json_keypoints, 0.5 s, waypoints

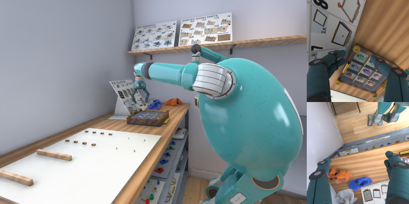R 291 -359 245, 0 0 -100, 0 100 0, 126, tips 0 -75 146, 12 74 147, -12 74 147. L 604 -61 116, 0 -1 -100, -81 -59 0, 60, tips 0 39 145, 12 -37 146, -12 -38 146. Base. Camera -43 822 299, 51 -84 -17, -86 -52 -3
{"right": {"points": [291.0, -358.7, 365.1, 290.8, -431.6, 245.0, 291.2, -285.5, 245.2], "thumb": [0.0, -74.9, 145.6], "index": [11.5, 73.6, 146.7], "middle": [-11.5, 73.6, 146.7]}, "left": {"points": [603.9, -60.5, 235.6, 571.9, -85.0, 115.7, 636.1, -37.7, 115.5], "thumb": [0.0, 39.2, 145.3], "index": [11.5, -37.4, 146.2], "middle": [-11.5, -37.8, 146.1]}, "base": [0.0, 0.0, 0.000]}

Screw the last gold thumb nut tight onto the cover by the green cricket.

{"right": {"points": [291.0, -358.5, 365.4, 290.9, -431.4, 245.3, 291.3, -285.3, 245.5]}, "left": {"points": [559.9, -69.7, 302.9, 527.6, -94.3, 183.1, 592.1, -46.8, 182.7], "thumb": [0.0, 39.6, 145.0], "index": [11.5, -38.2, 145.9], "middle": [-11.5, -37.7, 146.2]}, "base": [-0.1, 0.0, 0.000]}
